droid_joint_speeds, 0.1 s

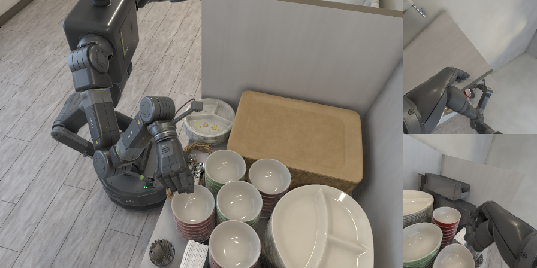R joints 28 45 21 118 -7 -101 56, 422 -602 308, 46 -36 -81, 8 -89 45, 0, tips 18 37 107, 19 53 108, 7 43 71, -10 40 63, -22 39 57. L joints 53 56 -29 131 114 -30 69, 344 53 443, -38 -92 6, -93 37 -4, 96, tips 15 12 123, 21 -106 124, 4 -106 125, -13 -107 122, -28 -104 102. Torso joints 256. Camera 492 -954 983, -8 61 -78, 99 13 0

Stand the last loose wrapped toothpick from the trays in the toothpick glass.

[-0.13, -0.21, 0.56, -0.17, -0.23, -0.02, 0.38, 1.00, 0.000, 0.000, 0.000, 0.000, 0.000, 0.000, 0.000, 0.000, 0.000, 0.000, 0.000, 0.000, 0.000, 0.000, 0.000, 0.01, 0.00, 0.00, 0.00, 0.00, 0.00, 0.00, 0.00, 0.000, 0.000, 0.000, 0.000, 0.000, 0.000, 0.000, 0.000, 0.000, 0.000, 0.000, 0.000, 0.000, 0.000, 0.000, -0.002]
